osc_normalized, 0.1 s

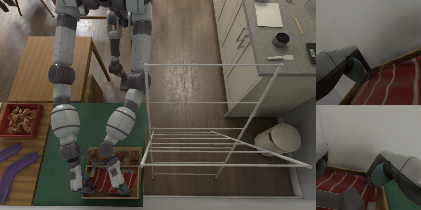R 1130 21 47, 38 47 -80, 91 -6 40, 0, tips 14 48 152, 25 62 154, 9 56 78. L 1117 211 50, 49 43 -76, -66 -40 -64, 0, tips 17 -44 152, 25 -62 154, 9 -56 78. Base. Camera 1060 394 1210, -37 -4 -93, -9 100 -1

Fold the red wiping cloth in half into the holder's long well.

[0.007, 0.001, 0.010, 0.000, 0.000, 0.000, 0.99, 0.000, -0.039, 0.013, -0.012, 0.068, 0.013, 0.000, 0.000, 0.025, 0.000, 0.000, 0.000, 0.000, 0.000, 0.000, 1.00, 0.000, 0.000, 0.000, 0.000, 0.000, 0.000, 0.000, 0.000, 0.000, 0.000, 0.000, 0.000]
